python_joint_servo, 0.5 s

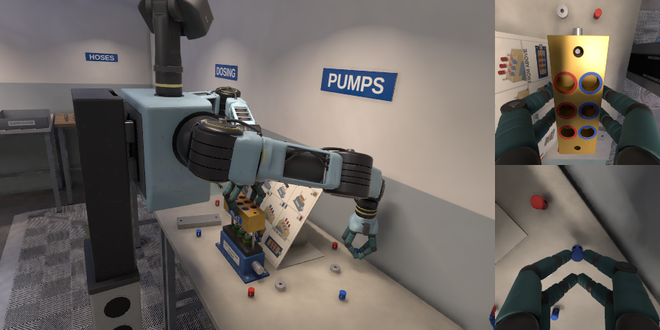R joints 81 23 -109 55 -84 66 -108, 584 -195 858, 0 0 -100, 77 -64 0, 12, tips 19 -14 131, 19 14 131, -19 6 128, -19 -6 128. L joints 94 16 -101 126 -92 80 -71, 271 -4 990, 0 1 -100, -100 1 0, 49, tips 18 33 131, 19 -32 131, -19 -32 131, -19 33 131. Torso joints 744. Base. Camera -144 -723 1410, 48 82 -32, 87 -49 5
right.servo_j([1.410, 0.403, -1.906, 0.957, -1.459, 1.156, -1.893])
right.gripper.move(0.012)
right.move_thumb(0.019, -0.014, 0.131)
right.move_index(0.019, 0.014, 0.131)
right.move_middle(-0.019, 0.006, 0.128)
right.move_ring(-0.019, -0.006, 0.128)
left.servo_j([1.647, 0.284, -1.756, 2.201, -1.610, 1.405, -1.234])
left.gripper.move(0.049)
left.move_thumb(0.018, 0.033, 0.131)
left.move_index(0.019, -0.032, 0.131)
left.move_middle(-0.019, -0.032, 0.131)
left.move_ring(-0.019, 0.033, 0.131)
torso.move(0.744)
base.move(0.000, 0.000, 0.000)

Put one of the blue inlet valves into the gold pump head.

right.servo_j([1.410, 0.403, -1.907, 0.959, -1.459, 1.156, -1.891])
right.gripper.move(0.000)
right.move_thumb(0.019, -0.011, 0.130)
right.move_index(0.019, 0.008, 0.129)
right.move_middle(-0.019, 0.009, 0.129)
right.move_ring(-0.019, -0.009, 0.129)
left.servo_j([1.627, 0.278, -1.786, 2.195, -1.647, 1.387, -1.230])
left.gripper.move(0.034)
left.move_thumb(0.018, 0.006, 0.124)
left.move_index(0.018, 0.010, 0.112)
left.move_middle(-0.020, 0.010, 0.112)
left.move_ring(-0.021, -0.009, 0.113)
